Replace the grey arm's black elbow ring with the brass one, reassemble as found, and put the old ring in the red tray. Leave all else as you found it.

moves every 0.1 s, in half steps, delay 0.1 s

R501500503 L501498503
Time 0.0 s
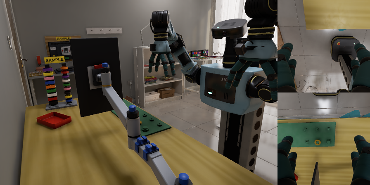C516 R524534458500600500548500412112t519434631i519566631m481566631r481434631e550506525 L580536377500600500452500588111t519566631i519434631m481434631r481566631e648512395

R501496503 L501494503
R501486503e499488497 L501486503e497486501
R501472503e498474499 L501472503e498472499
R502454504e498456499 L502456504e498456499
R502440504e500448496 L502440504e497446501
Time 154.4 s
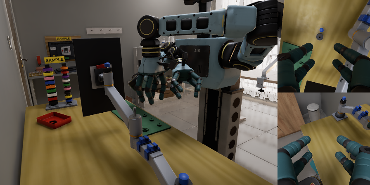C516 R545548416505556417400500493049t519468631i519532631m481532631r481468631e498559508 L509548397500600499435499424038t519526632i519472632m481473631r481526631e582493373

L500614519501514498500t500493498i500510498m500510498r500490498
L500616519500514500500t500499500i500502500m500501500r500499500e479538496
L498616518502516501500t500502500e478540498
L498614518502514501500e477540499
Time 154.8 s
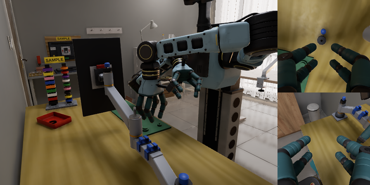C516 R544548416505556417400500494049t519468631i519532631m481532631r481468631e498559508 L509566400501600499430500429027t519522631i519478631m481479631r481521631e579499371

L498606518502514501500e476540501
L498594515499512502500i500499500
L499574513499510502500m500499500
L501552510
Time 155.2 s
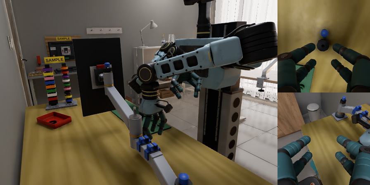C516 R544548416505556417400500494049t519468631i519532631m481532631r481468631e498559508 L509583402500600500425500434031t519524631i519476631m481477631r481523631e575505372

L500530507
hold
hold
hold
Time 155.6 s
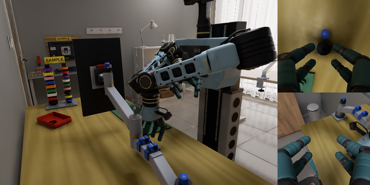C516 R545548416505556417400500493049t519468631i519532631m481532631r481468631e498559507 L508588403500600499423500436032t519524631i519476631m481476631r481523631e574508372

hold
L502508501500506500500
L503516499500510500500
L504528500500514500500
L504534500500512500500
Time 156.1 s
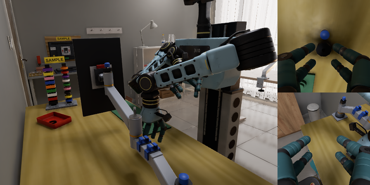C516 R544548416505556417400500493049t519468631i519532631m481532631r481468631e498559508 L509590403500600500422500438032t519524631i519476631m481476631r481523631e573508372

L502534501
L502528501500504500500
L501518503
hold
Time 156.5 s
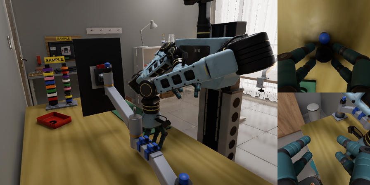C516 R544548416505556417400500494049t519468631i519532631m481532631r481468631e498559508 L509595403500600500419500442032t519524631i519476631m481476631r481523631e573511372

L501502503
Lt500495500i500505500m500505500r500495500
Lt500490500
Lt500496500i500505500m500505500r500495500
